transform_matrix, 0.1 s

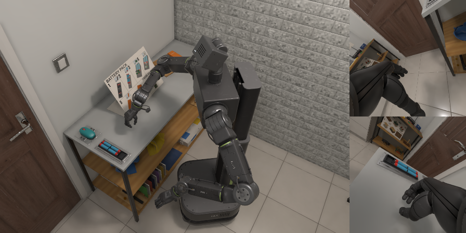R 488 -136 833, -4 -3 -100, 89 45 -5, 15, tips 13 25 104, 20 54 106, 5 53 105, -8 34 54, -18 33 49. L 331 331 731, 0 0 -100, -100 0 0, 81, tips 13 10 103, 18 -89 104, 3 -89 105, -11 -90 102, -24 -88 86. Base. Camera 349 996 2116, -7 -67 -74, -99 12 -1
right matrix: -0.454 0.890 -0.037 0.488 0.891 0.453 -0.034 -0.136 -0.014 -0.048 -0.999 0.833; gripper: 0.015; thumb: 0.013 0.025 0.104; index: 0.020 0.054 0.106; middle: 0.005 0.053 0.105; ring: -0.008 0.034 0.054; little: -0.018 0.033 0.049
left matrix: 0.000 -1.000 -0.002 0.331 -1.000 0.000 -0.001 0.331 0.001 0.002 -1.000 0.731; gripper: 0.081; thumb: 0.013 0.010 0.103; index: 0.018 -0.089 0.104; middle: 0.003 -0.089 0.105; ring: -0.011 -0.090 0.102; little: -0.024 -0.088 0.086
base: 0.000 0.000 0.000

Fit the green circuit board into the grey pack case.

right matrix: -0.267 0.963 -0.036 0.434 0.964 0.266 -0.031 -0.203 -0.020 -0.043 -0.999 0.833; ring: -0.008 0.034 0.055
left matrix: 0.000 -1.000 -0.002 0.331 -1.000 0.000 0.000 0.331 0.000 0.002 -1.000 0.732
